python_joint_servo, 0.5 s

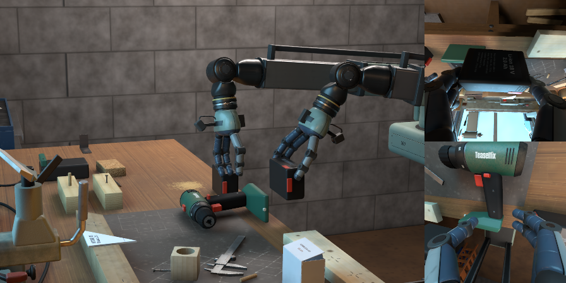R joints -2 95 250 14 -97 87, 708 -92 106, -4 23 -97, 10 -97 -24, 60, tips 0 -39 145, 12 38 147, -12 38 147. L joints -15 98 37 -8 -66 -76, 621 53 142, 54 -1 -84, 3 100 1, 106, tips 0 62 146, 12 -62 147, -12 -62 147. Torso joints 677. Camera 1273 1494 542, -30 -93 -21, -95 31 0
right.servo_j([-0.032, 1.657, 0.250, 0.237, -1.690, 1.522])
right.gripper.move(0.060)
right.move_thumb(0.000, -0.039, 0.145)
right.move_index(0.012, 0.038, 0.147)
right.move_middle(-0.012, 0.038, 0.147)
left.servo_j([-0.256, 1.704, 0.037, -0.144, -1.146, -1.325])
left.gripper.move(0.106)
left.move_thumb(0.000, 0.062, 0.146)
left.move_index(0.012, -0.062, 0.147)
left.move_middle(-0.012, -0.062, 0.147)
torso.move(0.677)

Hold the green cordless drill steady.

right.servo_j([-0.044, 1.603, 0.248, 0.236, -1.639, 1.519])
right.move_middle(-0.012, 0.037, 0.147)
left.servo_j([-0.269, 1.660, 0.039, -0.150, -1.119, -1.296])
left.gripper.move(0.091)
left.move_thumb(0.000, 0.031, 0.147)
left.move_index(0.012, -0.034, 0.148)
left.move_middle(-0.012, -0.035, 0.148)
